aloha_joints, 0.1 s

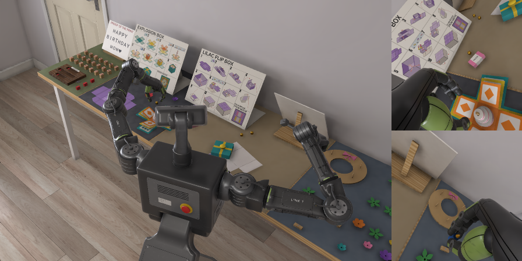R joints 104 90 -73 128 72 -95 59, 381 -408 214, 7 -3 -100, 90 -43 8, 4, tips 16 36 123, 23 53 125, 6 57 125, -10 43 56, -22 42 51. L joints 92 46 -76 36 113 -86 -67, 599 407 133, 1 -1 -100, -52 85 -1, 38, tips 15 -20 124, 24 -73 125, 6 -74 125, -10 -40 66, -21 -39 59. Torso joints 287. Base. Camera -935 -443 1340, 72 29 -63, 37 -93 -1
[1.610, 0.802, -1.328, 0.634, 1.975, -1.497, -1.169, 0.40, 0.015, -0.020, 0.124, 0.024, -0.073, 0.125, 0.006, -0.074, 0.125, -0.010, -0.040, 0.066, -0.021, -0.039, 0.059, 1.810, 1.565, -1.268, 2.235, 1.261, -1.652, 1.023, 0.04, 0.016, 0.036, 0.123, 0.023, 0.053, 0.125, 0.006, 0.057, 0.125, -0.010, 0.043, 0.056, -0.022, 0.042, 0.051, 0.287, 0.000, 0.000, 0.000]

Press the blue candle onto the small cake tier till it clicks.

[1.610, 0.803, -1.328, 0.635, 1.975, -1.496, -1.169, 0.40, 0.015, -0.020, 0.124, 0.024, -0.073, 0.125, 0.006, -0.074, 0.125, -0.010, -0.041, 0.065, -0.021, -0.039, 0.058, 1.811, 1.556, -1.258, 2.255, 1.278, -1.672, 1.048, 0.00, 0.015, 0.045, 0.121, 0.022, 0.050, 0.124, 0.006, 0.050, 0.122, -0.010, 0.043, 0.055, -0.021, 0.042, 0.051, 0.287, 0.000, 0.000, 0.000]
